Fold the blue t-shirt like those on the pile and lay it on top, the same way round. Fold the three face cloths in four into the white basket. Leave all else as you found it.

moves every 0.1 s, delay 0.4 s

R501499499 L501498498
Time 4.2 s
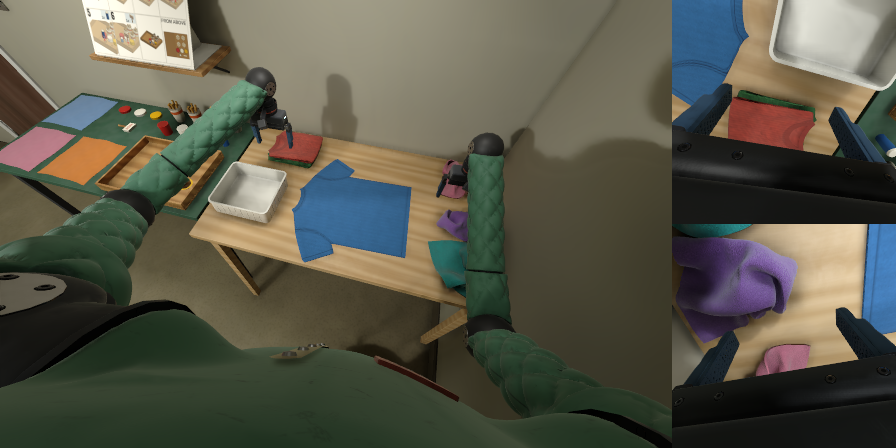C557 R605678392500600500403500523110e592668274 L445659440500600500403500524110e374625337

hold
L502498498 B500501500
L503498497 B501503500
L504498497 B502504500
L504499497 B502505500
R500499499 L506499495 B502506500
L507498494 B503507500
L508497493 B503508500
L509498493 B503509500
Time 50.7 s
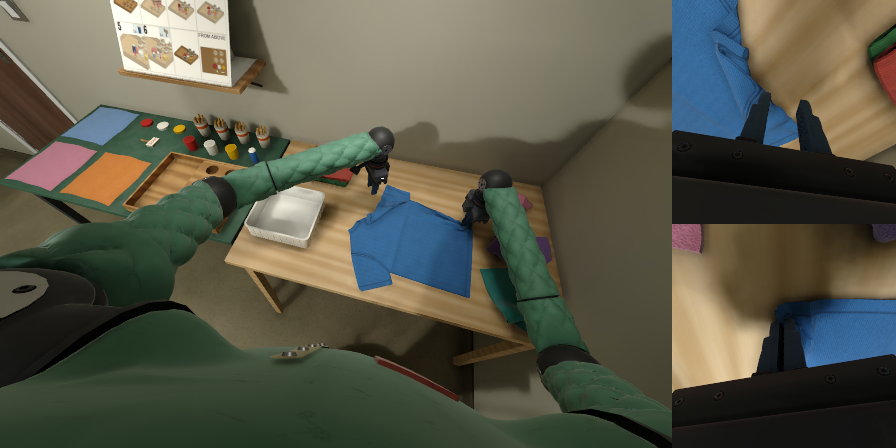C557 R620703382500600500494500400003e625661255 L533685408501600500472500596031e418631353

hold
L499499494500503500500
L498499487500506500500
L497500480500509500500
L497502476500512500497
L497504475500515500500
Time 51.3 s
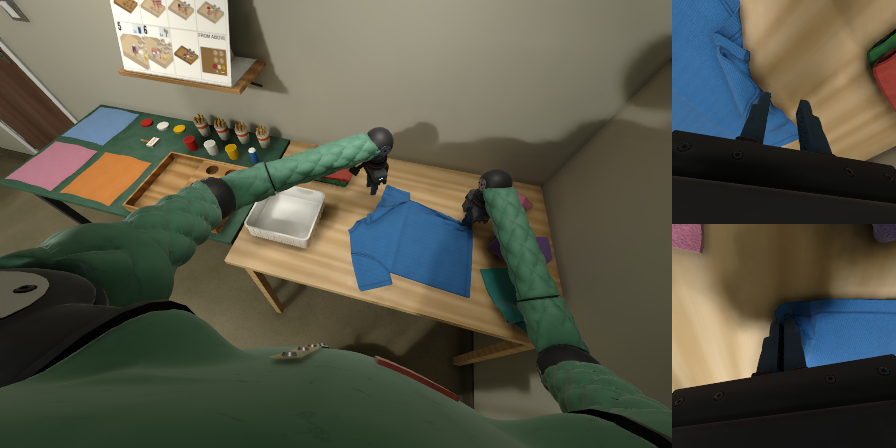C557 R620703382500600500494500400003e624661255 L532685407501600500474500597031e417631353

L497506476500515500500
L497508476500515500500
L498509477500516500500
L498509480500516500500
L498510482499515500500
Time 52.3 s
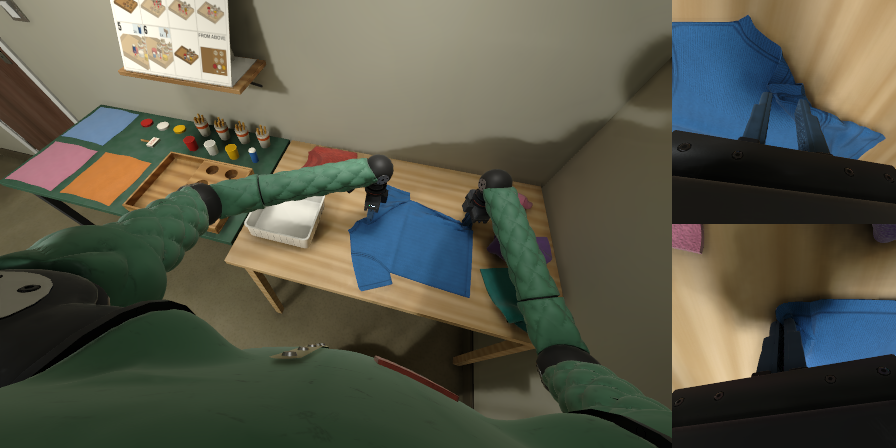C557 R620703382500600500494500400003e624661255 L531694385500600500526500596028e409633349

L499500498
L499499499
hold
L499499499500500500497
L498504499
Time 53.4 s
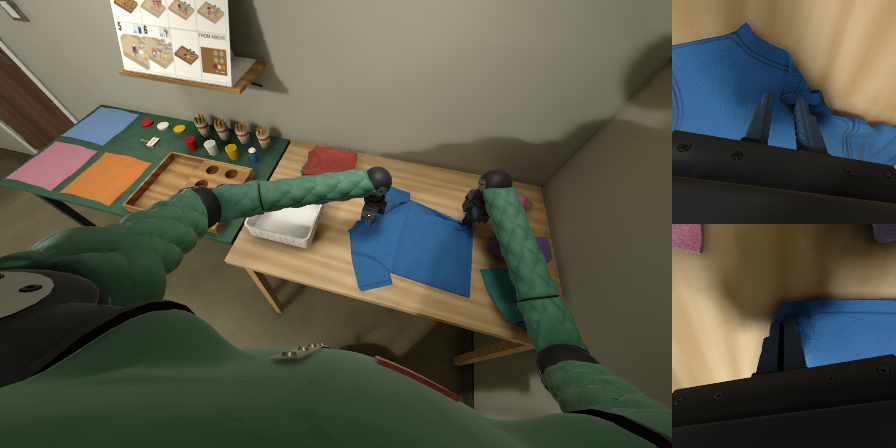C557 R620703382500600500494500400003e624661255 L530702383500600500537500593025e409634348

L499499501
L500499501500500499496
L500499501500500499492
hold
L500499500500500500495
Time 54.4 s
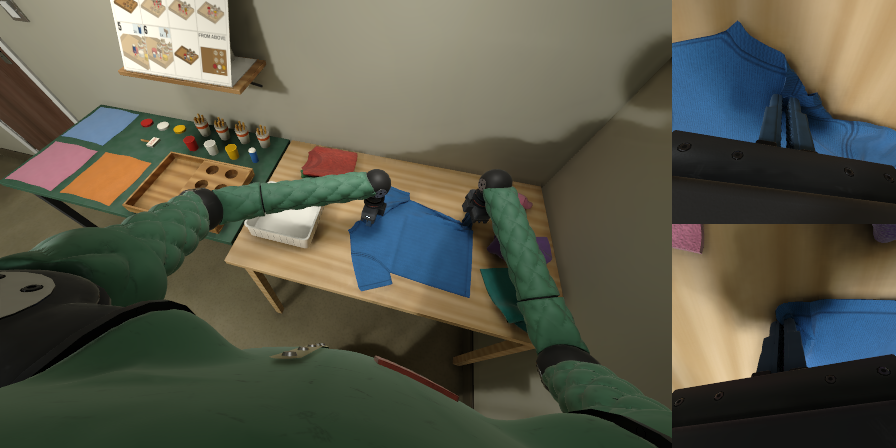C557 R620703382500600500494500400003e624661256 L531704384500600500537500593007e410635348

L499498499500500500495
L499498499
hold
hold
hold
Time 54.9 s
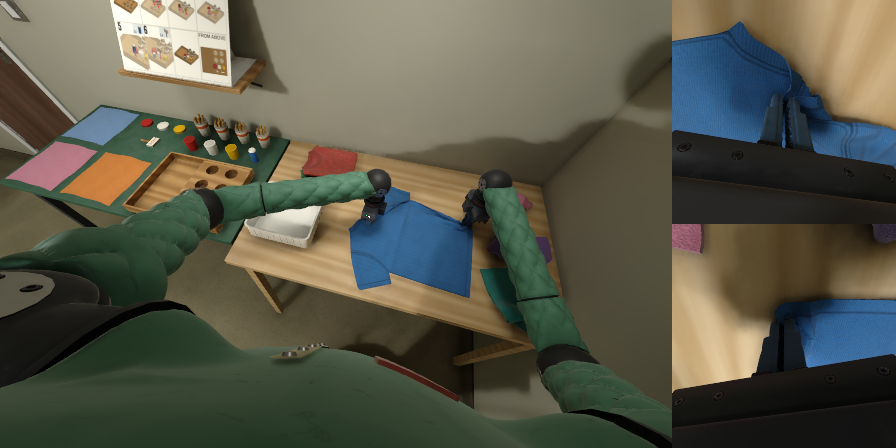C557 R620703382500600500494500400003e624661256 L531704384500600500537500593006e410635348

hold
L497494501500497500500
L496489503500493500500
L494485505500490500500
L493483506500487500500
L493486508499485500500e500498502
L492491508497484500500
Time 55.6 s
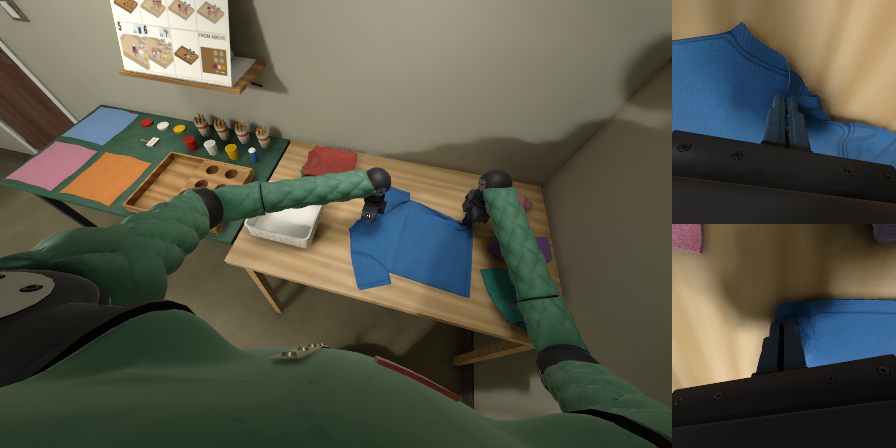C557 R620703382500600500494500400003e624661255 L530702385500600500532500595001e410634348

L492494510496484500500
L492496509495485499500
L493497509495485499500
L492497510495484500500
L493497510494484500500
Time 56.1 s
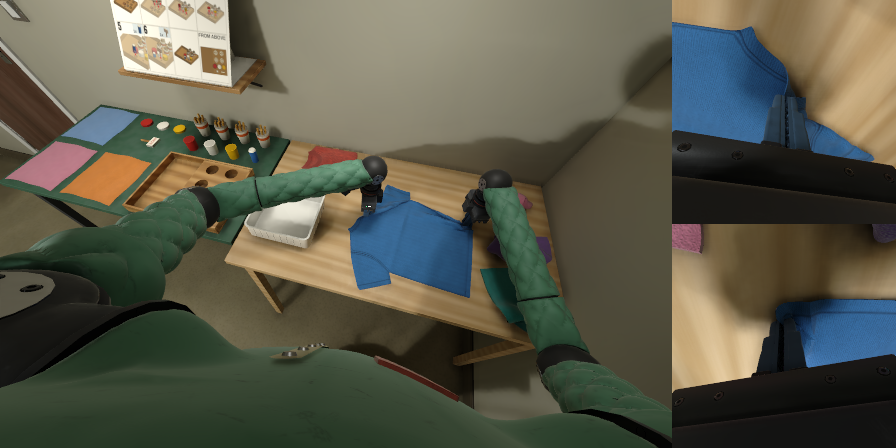C557 R620703382500600500494500400003e625661256 L527696390500600496505504600001e408634348

L494499509494484499500
L495501508494485498500
L494503508493486497500
L494506508493486496500
L494508508493485496500
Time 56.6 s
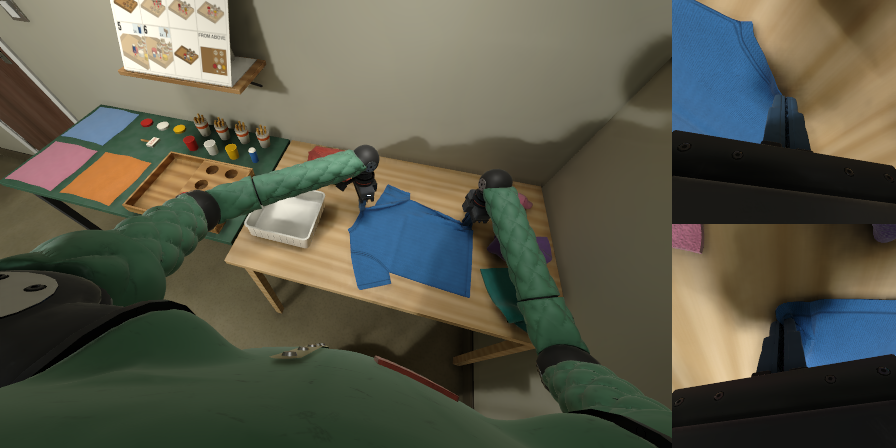C557 R620703382500600500494500400003e625661255 L523695395504599486475515596001e408636346

L495509506494487497500
L496508506495489497500
L497507504496491497500
L498505503497493498500
hold
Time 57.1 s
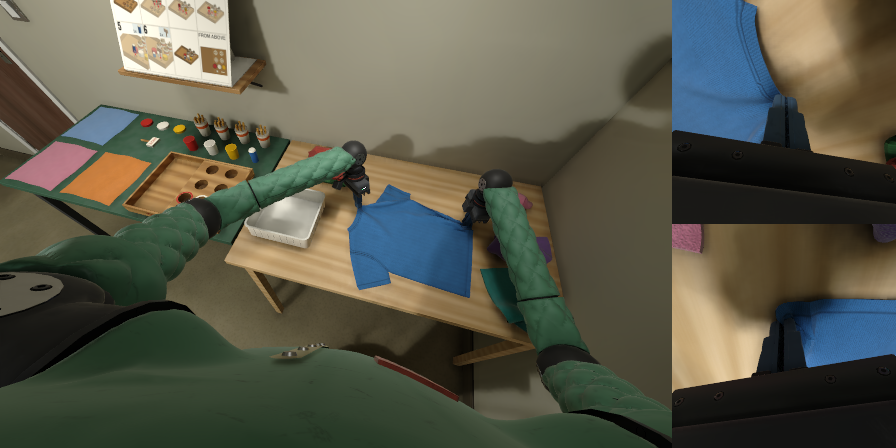C557 R620703382500600500494500400003e625661255 L521699400515596476452529583001e408640342

L499499500500499500500
hold
hold
L500498498500500500510
L501497496500500500519
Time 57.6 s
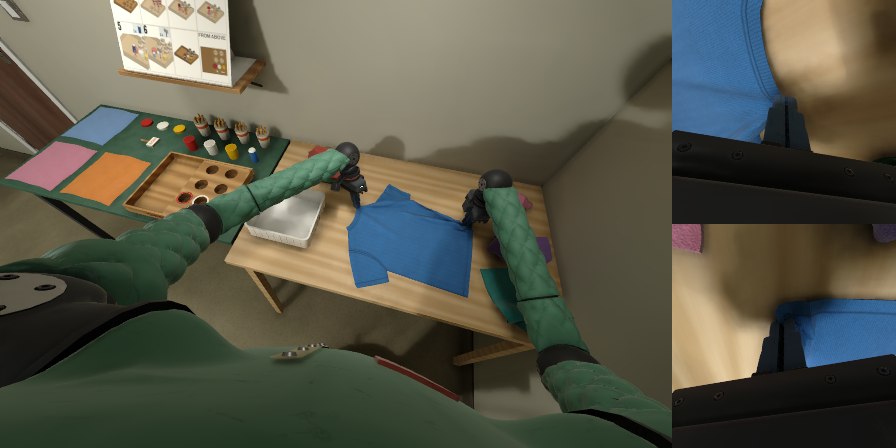C557 R620703382500600500494500400003e625661255 L520702401521594473444534576001e408642340

L502497495
L502497496
L500498498
L498498501
L496496503
L495494503
L494491504
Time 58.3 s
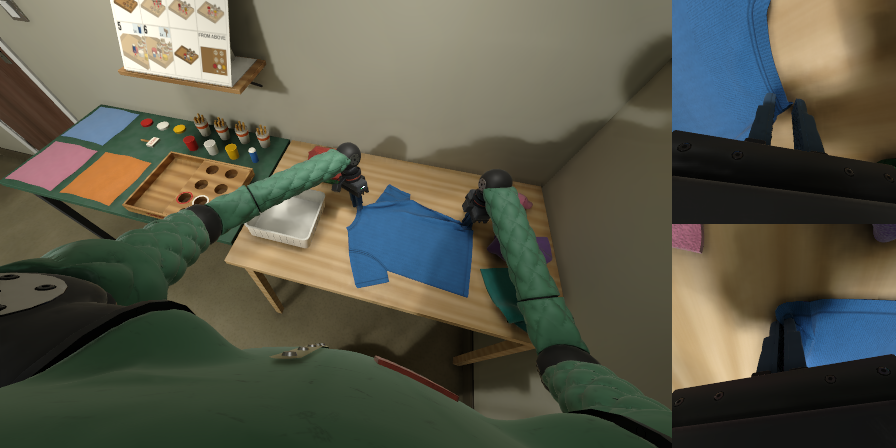C557 R620703382500600500494500400003e625661255 L521702400521594473444534576020e408642340

L495487505500501500500
L502484507503506501500
L509483510506512503503
L514483512508515504500
L514484512508515504500
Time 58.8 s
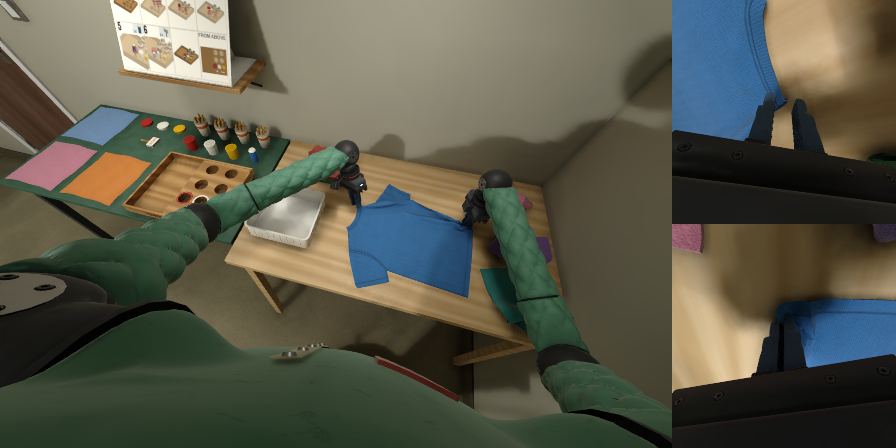C557 R620703382500600500494500400003e625661255 L519699402520594473444534576020e407641341

L514486511507515504500
L514490510507515503500
L515494510506515502500
L515496511505515501500
L516498511504516500500e524488513
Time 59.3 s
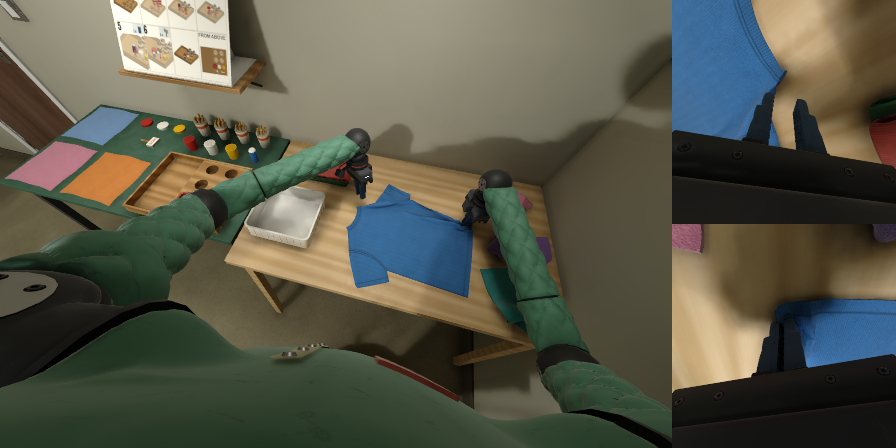C557 R620703382500600500494500400003e624661255 L525691408509598480463522590023e415633350

L516498511504516500500e524488513
L517499510503516499500
L518500510503517499500
L518500510503516499500
L519501509503516499500
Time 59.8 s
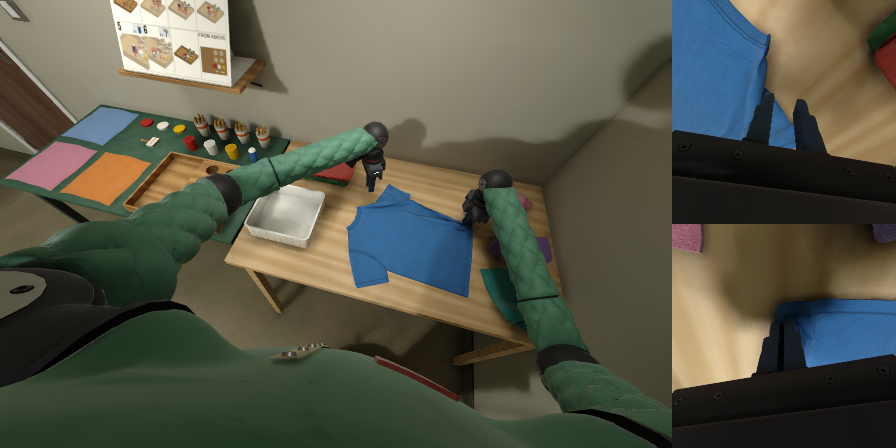C557 R620703382500600500494500400003e624661255 L534689415502599488491512599023e425627357

L519502509503517499500
L520503509503517500500
L521505510503516500500
L521506509503516499500
L519506508503515499500
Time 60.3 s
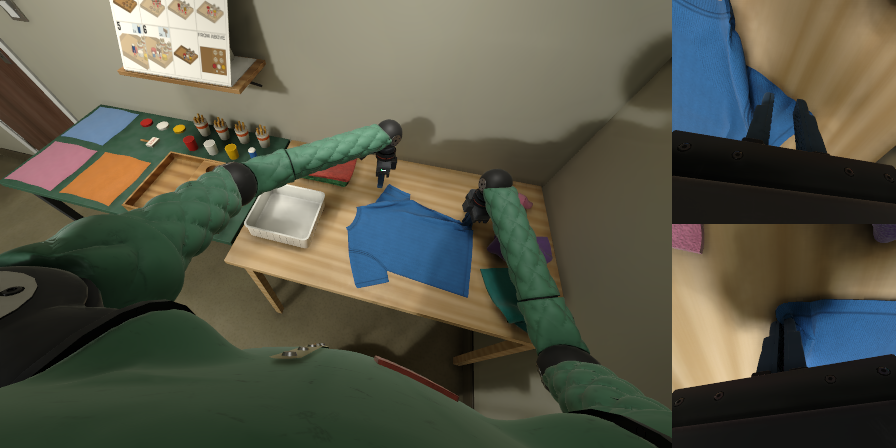C557 R619703381500600500494500400003e624661255 L545690420501600493522507597023e436623360

L517507507503513499500
L514506505503510499500
L509504504502508499500
L504501501501504500500
hold
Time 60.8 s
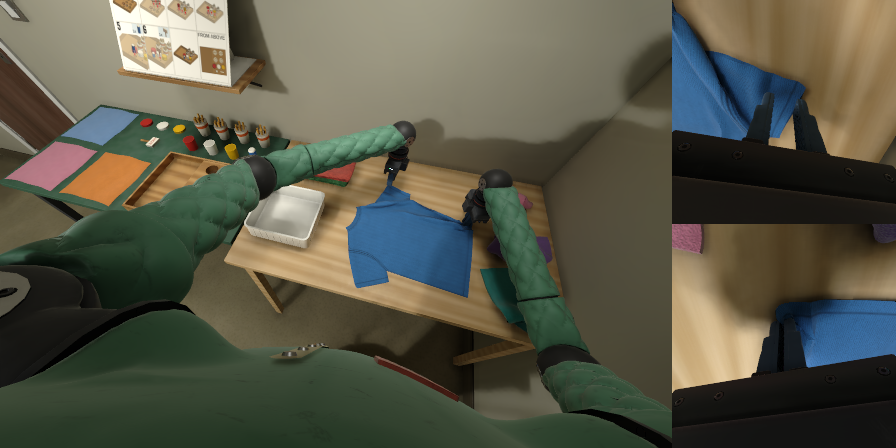C557 R619703381500600500494500400003e624661255 L556694426500600498550502586023e449620362

L499498499
hold
hold
hold
L498506499
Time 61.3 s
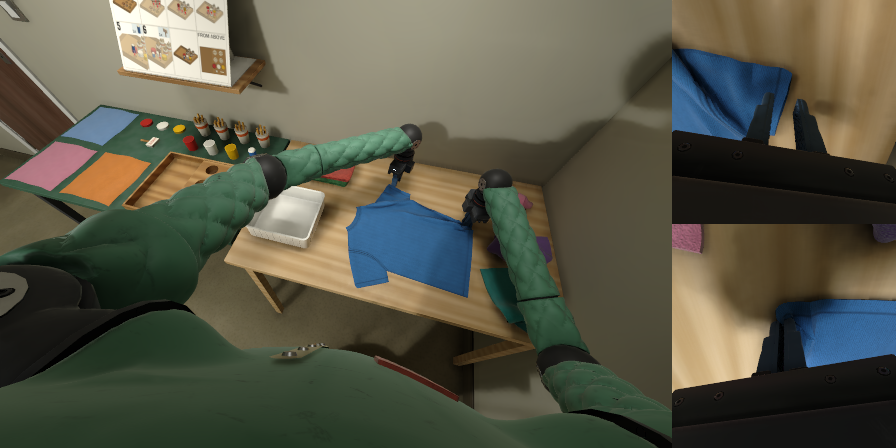C557 R619702381500600500494500400003e624661255 L560696427500600500558500581023e452620362

L498513498
L498514498
L499512498
L499509499
L499505499
L499503499
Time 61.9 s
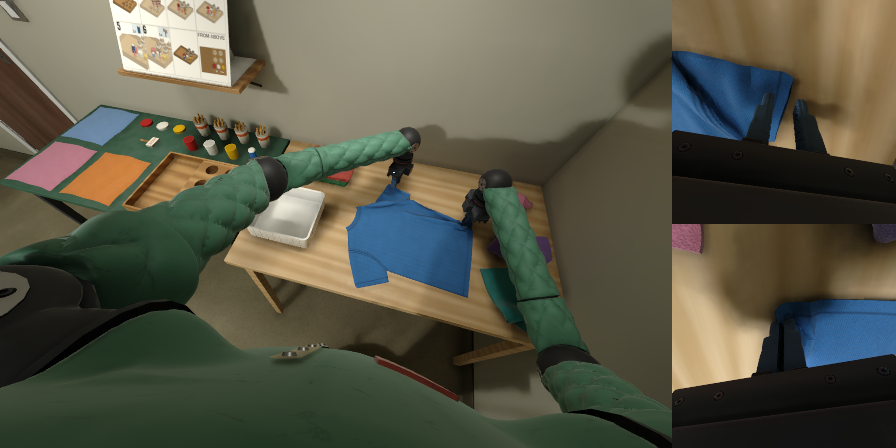C557 R619703381500600500494500400003e624661255 L559701427500600500558500581023e453621361

L499502499
hold
L499500499500500500497
hold
hold
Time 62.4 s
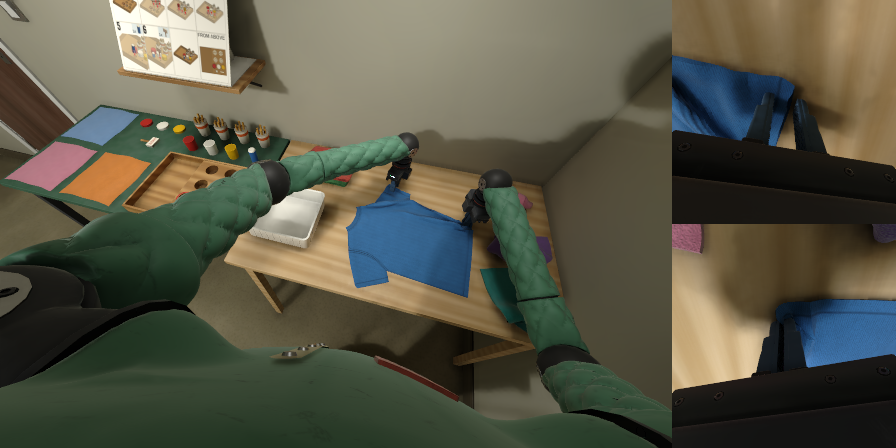C557 R619702381500600500494500400003e624661255 L559705427500600500558500581023e454623360

L499500499500500499494
hold
hold
L499500499500500500497
hold
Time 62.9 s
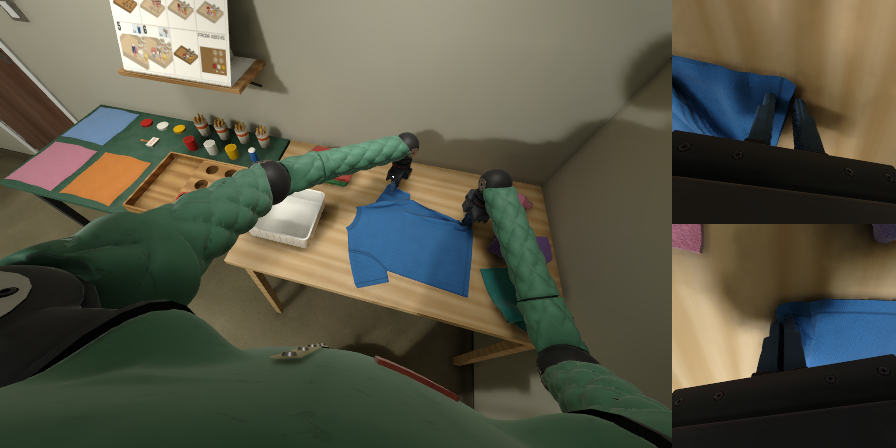C557 R619703382500600500494500400003e624661255 L560705427500600500558500581015e454623360

hold
L498500499500500500497
L498500499501500500497
L498500499501500500497
hold
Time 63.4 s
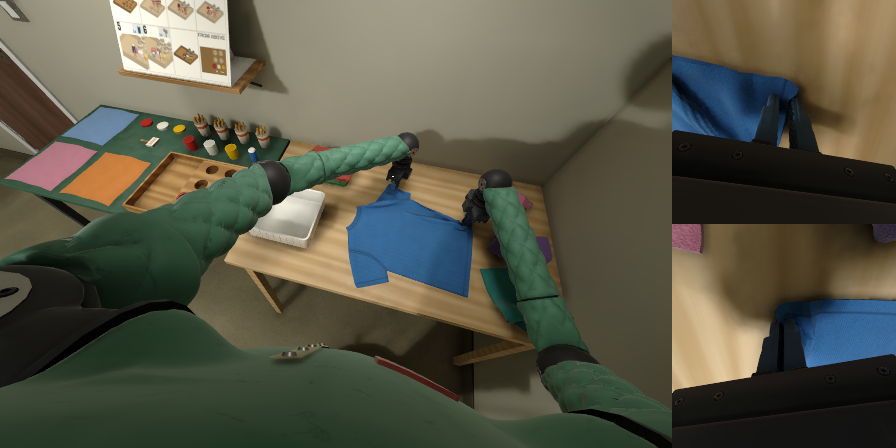C557 R619703382500600500494500400003e624661255 L560705427500600500558500581012e454623360

L499501500500500500504
L499500500500500500495
hold
hold
L498500499
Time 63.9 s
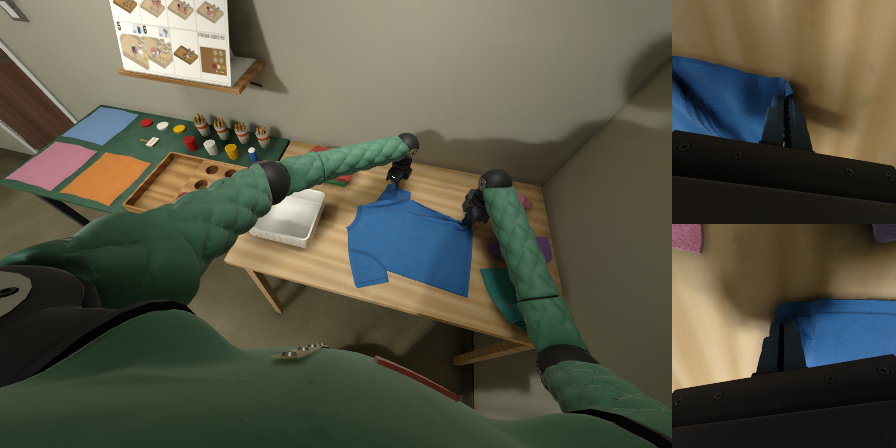C557 R619703382500600500494500400003e624661255 L560705427500600500558500581004e454623360

hold
hold
L499499500500501500500
L499495501500502500500
L500491502500504500500e511492503
L502488504500506500500
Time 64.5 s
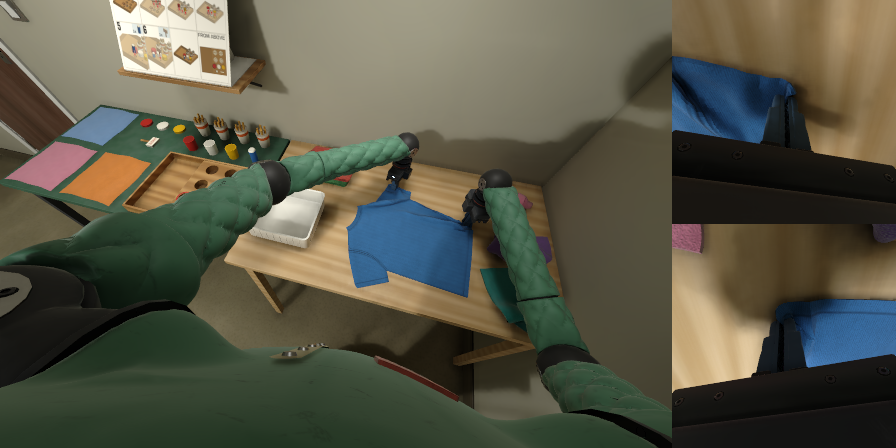C557 R619703382500600500494500400003e624661255 L560705427500600500558500581002e454623360

L504487506500508500500
L506488507500510500500
L507490509500510499500
L508493509500510499500
L507495508500508500500
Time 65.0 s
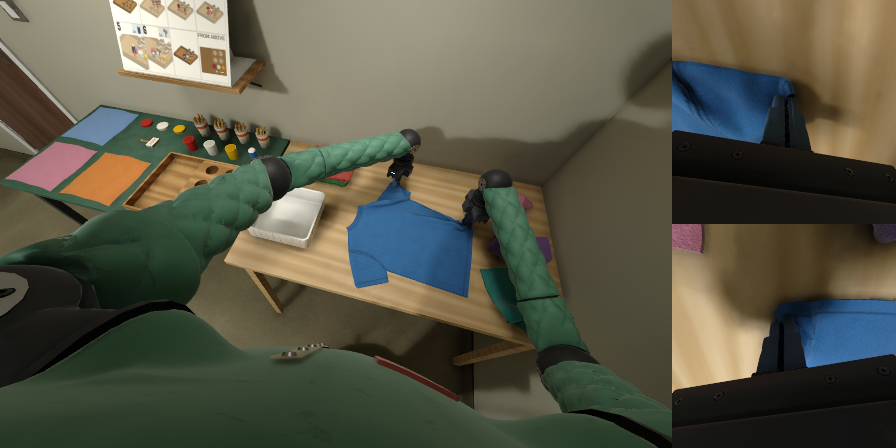C557 R619703381500600500494500400003e624661255 L561701429500600500566500575002e456620361

L506496507501507500500
L502497505501504500500
L500498501
hold
hold
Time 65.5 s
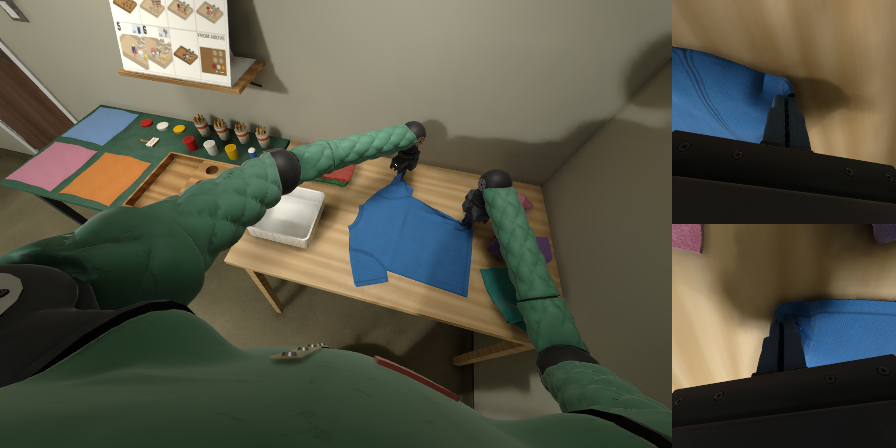C557 R619703381500600500494500400003e624661255 L565698434500600500578500563002e463616363

hold
L499498499500501500500
hold
hold
R499498499 L498495496501498499500
R499496498 L497491494502496499500
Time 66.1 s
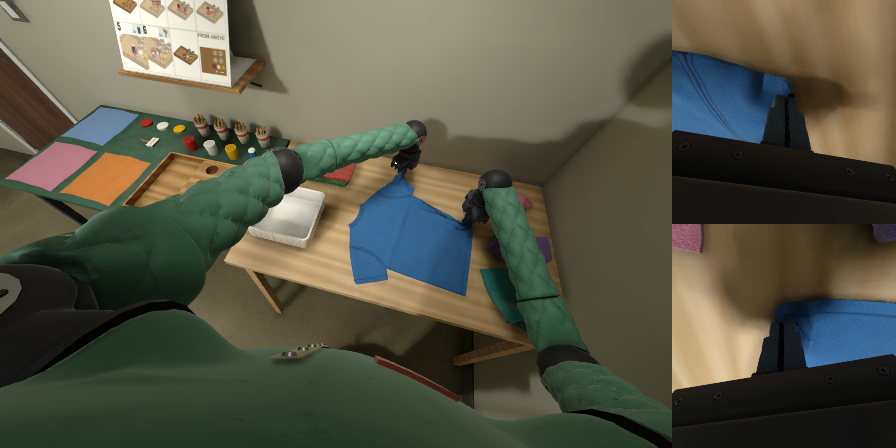C557 R619703381500600500494500400003e624661255 L566698434500600500578500562002e463615363

R498494497 L496484492503493499500
R498492496 L495478490504492498500
R499491495 L493474486504491498500
R499491495 L491474482504490498500e481499503
R498491495 L491475479505490498500
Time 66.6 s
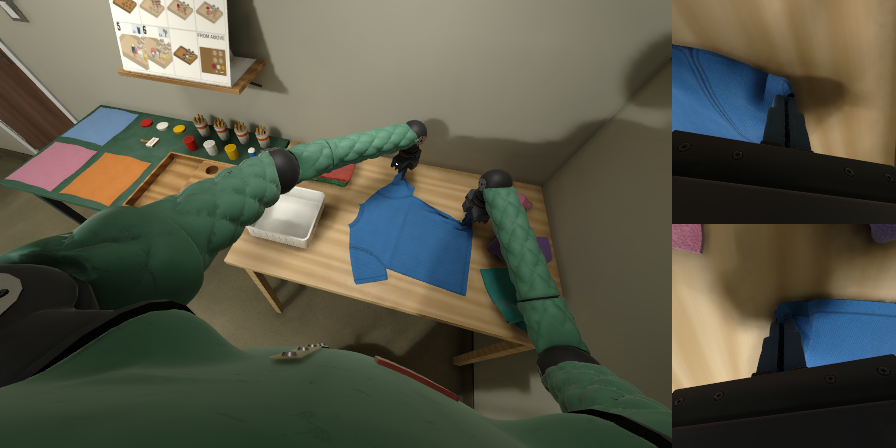C557 R619702381500600500494500400003e624661254 L565695432501600503575497567002e458616363

R498492494 L490478478505490498500
R498493493 L489481476504490498500
R497493492 L488483473504490498500
R497493492 L488486471504490498500
R498494492 L487489471505490499500
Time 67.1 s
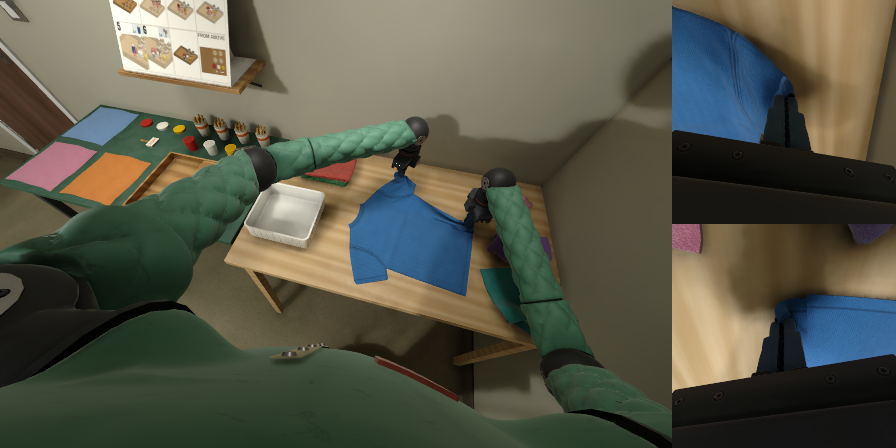C557 R619698378500600500494500400003e626661253 L561682423504599513561487578002e443616364

R498496492 L486491469505490499500
R497497491 L486495468504490498500
R497498491 L486498468504490498500
R498498491 L486500468505490498500
R498498491e496503498 L486504468505489498500
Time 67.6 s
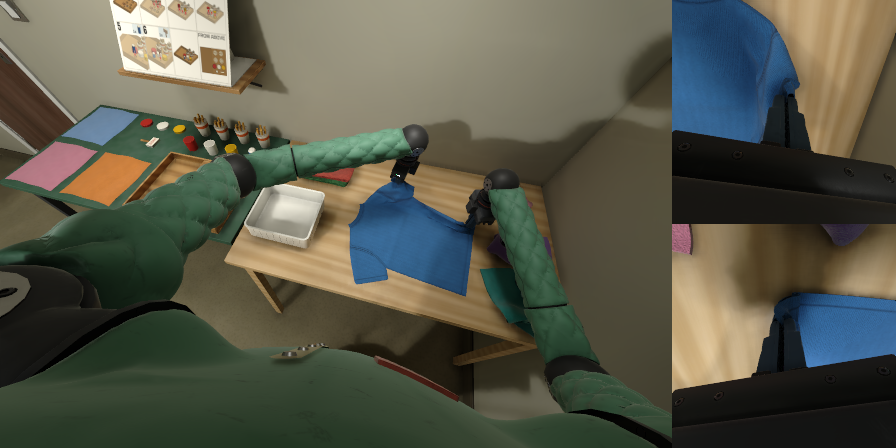C557 R618695375500600500494500400003e627661249 L555675407503597523544478587002e430621362

R498500491 L487507470505489498500
R497502492 L488510471505490499500
R498502493 L488512472505490499500e493514488
R498502493 L488514474505490498500e494514488
R498502493 L489517476505490498500
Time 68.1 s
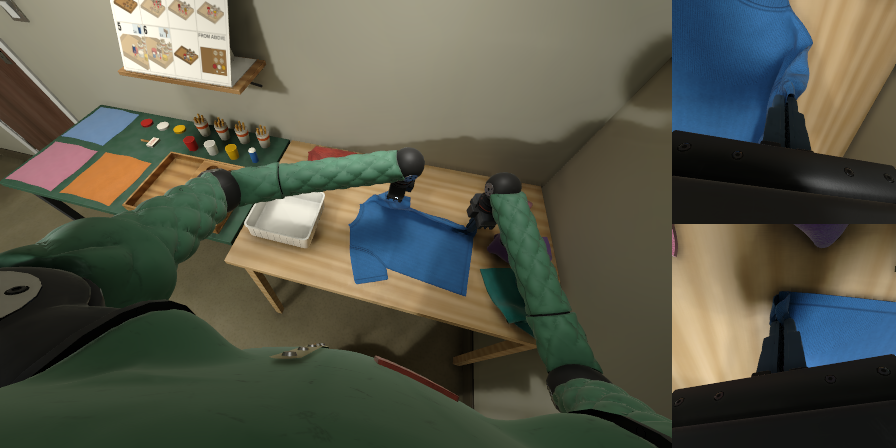C557 R617696370500600500494500400003e626663245 L548677391502595532525468591002e421629355

R498503494 L491519479505490498500
R498505494 L492522481505489498500
R498505495 L493523484505490498500
R498505496 L494524487505490498500
R499504498 L495522491504490498500
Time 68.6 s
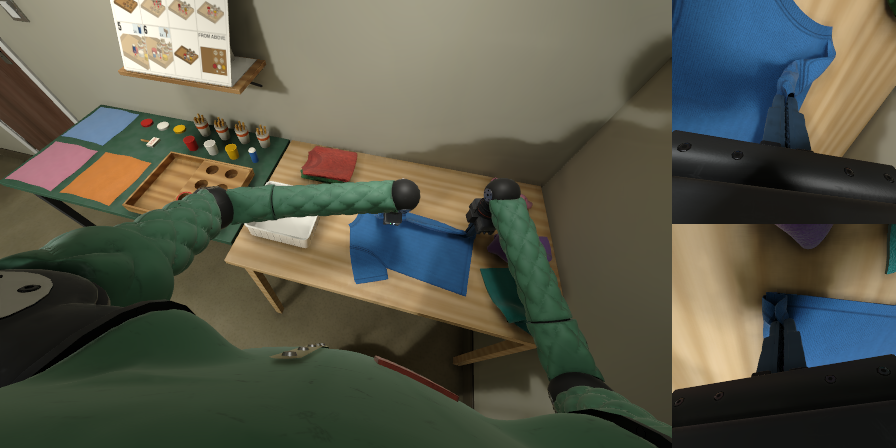C557 R616698367500600500494500400003e627663242 L542686378498591541506459591002e417637348

R499504499 L497520494504492499500
R499503499 L498516497504494499500
R498502499 L498511498503495499500
L499505499
L499501499
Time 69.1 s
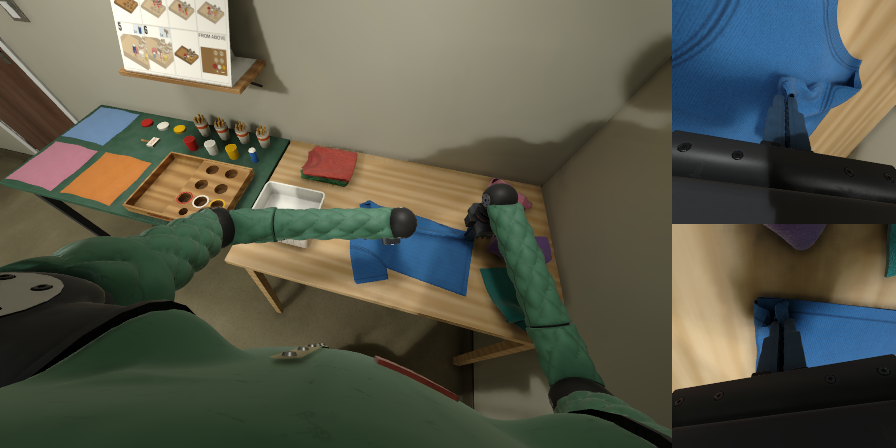C557 R616701366500600500494500400003e626664241 L540699372493588548489452587002e418646340

hold
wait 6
L499498497
L500498494
L500499492
L500499491
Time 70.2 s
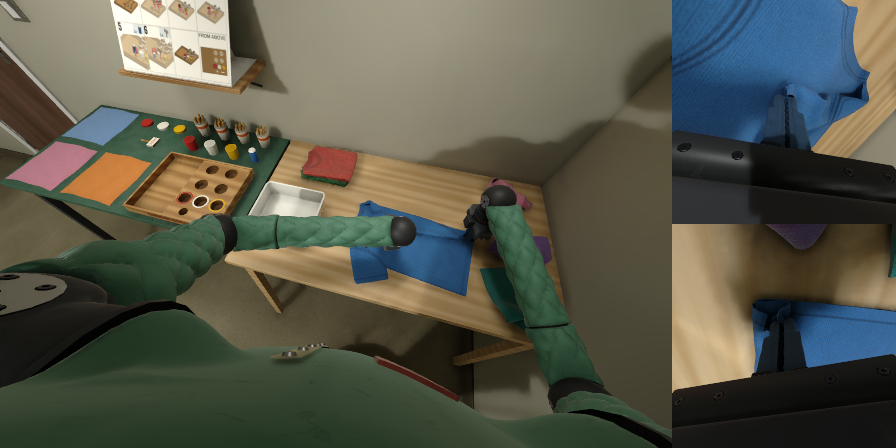C557 R616702366500600500494500400003e626664240 L539702371491586550485450585002e418648338

L500499491e503500501
L500499492
hold
hold
hold
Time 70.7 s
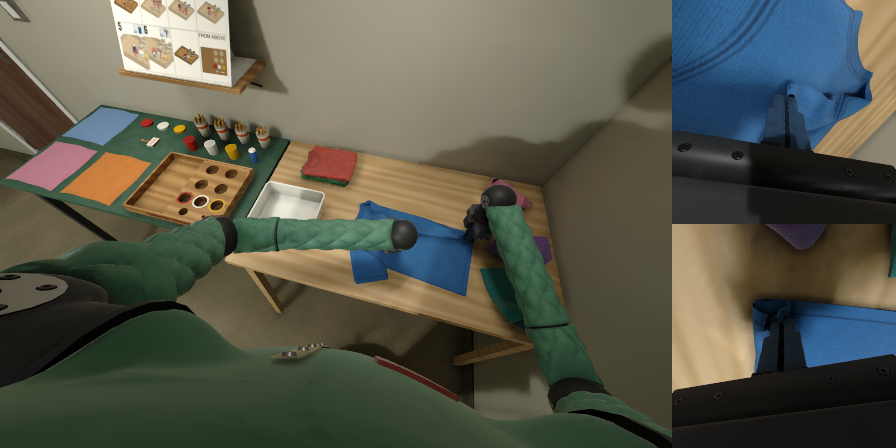C557 R616702366500600500494500400003e626664241 L540702368491586550485450585002e419649337

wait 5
R500498501500500500510 L499497501500500500510
R500498502500500500515 L499496503500500500518
R499499503 L498496504
R499499503 L498497503
L499497500
